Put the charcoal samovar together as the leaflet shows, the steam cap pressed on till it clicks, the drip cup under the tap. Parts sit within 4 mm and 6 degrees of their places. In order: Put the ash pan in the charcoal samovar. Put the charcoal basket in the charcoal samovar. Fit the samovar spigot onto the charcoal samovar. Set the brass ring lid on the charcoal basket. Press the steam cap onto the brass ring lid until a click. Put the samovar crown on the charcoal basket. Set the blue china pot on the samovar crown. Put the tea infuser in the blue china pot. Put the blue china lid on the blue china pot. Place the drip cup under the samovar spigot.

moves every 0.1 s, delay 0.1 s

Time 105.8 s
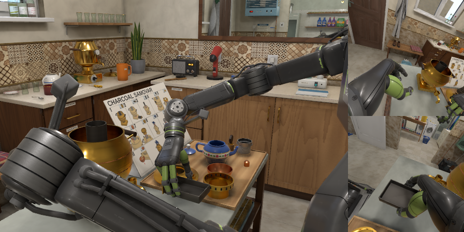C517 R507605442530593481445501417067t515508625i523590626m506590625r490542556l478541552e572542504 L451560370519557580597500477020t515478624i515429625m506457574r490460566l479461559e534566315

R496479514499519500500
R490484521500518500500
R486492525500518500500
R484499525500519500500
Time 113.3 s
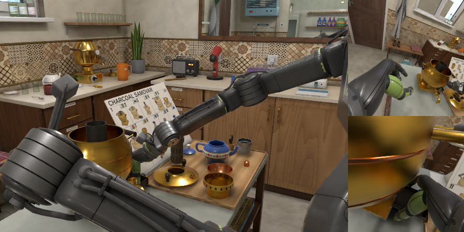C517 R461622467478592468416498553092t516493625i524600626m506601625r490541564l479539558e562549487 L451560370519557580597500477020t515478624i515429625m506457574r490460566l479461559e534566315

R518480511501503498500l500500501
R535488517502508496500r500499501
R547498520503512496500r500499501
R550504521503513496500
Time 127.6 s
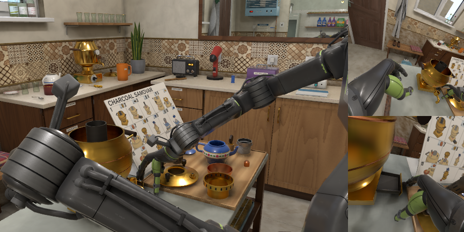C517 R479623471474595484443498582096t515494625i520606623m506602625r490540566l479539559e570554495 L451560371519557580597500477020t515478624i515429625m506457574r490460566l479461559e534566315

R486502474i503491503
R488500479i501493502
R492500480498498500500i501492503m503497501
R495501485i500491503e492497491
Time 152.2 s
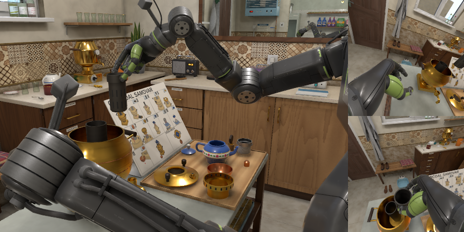C517 R458530457446576464443499582032t515515624i515578625m506545563r490542556l478542551e554542480 L451560370519557580597500477020t515478624i515429625m506457574r490460566l479461559e534566315

R470496472e481478472
R481512483500498501500
R492520494
R499519500
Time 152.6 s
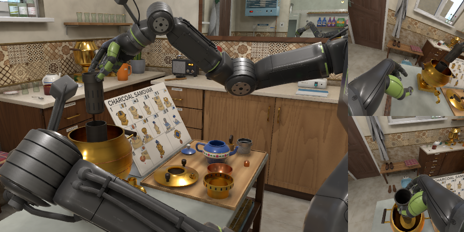C517 R448532448447576463441498581032t515515624i515578625m506545563r490542556l478542551e550538472 L451560370519557580597500477020t515478624i515429625m506457574r490460566l479461559e534566315

R502512501
hold
hold
hold
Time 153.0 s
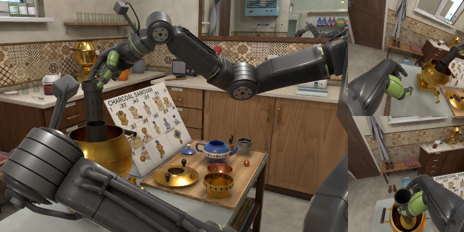C517 R448535448447576463441498581032t515515624i515578625m506545563r490542556l478542551e551540472 L451560371519557580597500477020t515478624i515429625m506457574r490460566l479461559e534566315

hold
hold
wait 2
R502500501
R503500502
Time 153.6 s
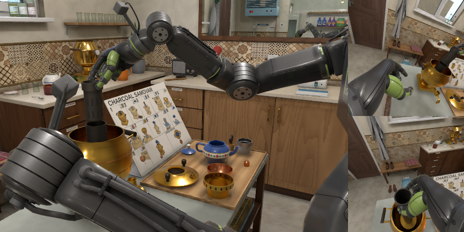C517 R448535448447576463441498581032t515515624i515578625m506545563r490542556l478542551e551540472 L451560370519557580597500477020t515478624i515429625m506457574r490460566l479461559e534566315

hold
R502500501
hold
hold
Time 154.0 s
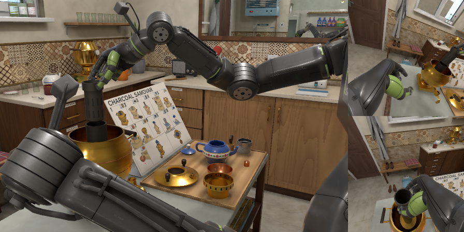C517 R448535449447576463441498581032t515515624i515578625m506545563r490542556l478542551e551540472 L451560370519557580597500477020t515478624i515429625m506457574r490460566l479461559e534566315

R502505501
R503510502
R503514502
R502515501500500500500
R502519501
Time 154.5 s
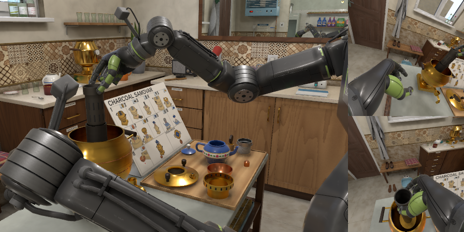C517 R449540449447576462441498580032t515515624i515578625m506545563r490542556l478542551e552544473 L451560370519557580597500477020t515478624i515429625m506457574r490460566l479461559e534566315

R502523502
R502525501
R502526501
R502525501
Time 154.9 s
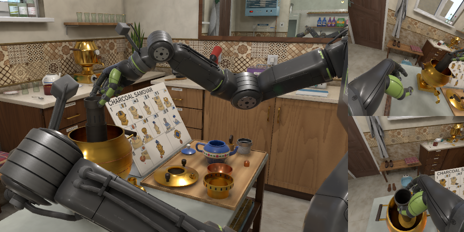C517 R449549449447576462441499580032t515515624i515578625m506545563r490542556l478542551e555550473 L451560370519557580597500477020t515478624i515429625m506457574r490460566l479461559e534566315

R502524501e504507501
R502519500
R502513501
R502506501
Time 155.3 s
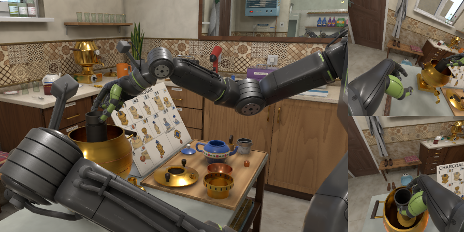C517 R449558449447576462441499580032t515515624i515578625m506545563r490542556l478542551e557553473 L451560370519557580597500477020t515478624i515429625m506457574r490460566l479461559e534566315

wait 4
Rt501511499i501489499
Rt499500500i499500500
Rt500498500i500502500
Rt500496500i500504500
R501501500t500491500i500510500m500499503r500499502l500499501
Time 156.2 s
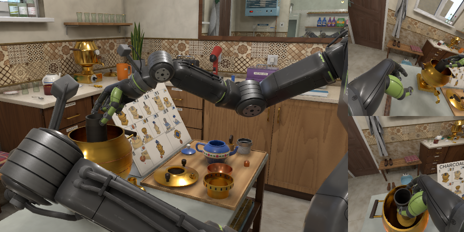C517 R449559449447576462441499581036t515512624i515580626m506545563r490542556l478542551e557553473 L451560370519557580597500477020t515478624i515429625m506457574r490460566l479461559e534566315

Rt500488500i500512500m500499506r501497503l501497503
Rt500492500r500499506l501498505
Rm500500506r500499504
Rm500500505r500500503l500500502
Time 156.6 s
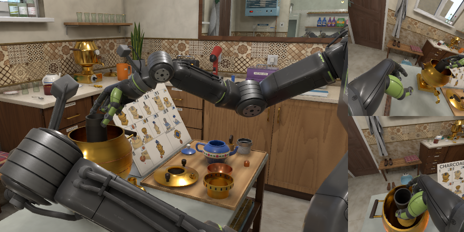C517 R449559449447576462441499581052t515502625i515592626m506544568r490540561l479539555e557553473 L451560370519557580597500477020t515478624i515429625m506457574r490460566l479461559e534566315

Rm500499505r500500502l500500502
Rr500500502
Rr500500502
R503498502r500500502l501500502
R506492504r500500502
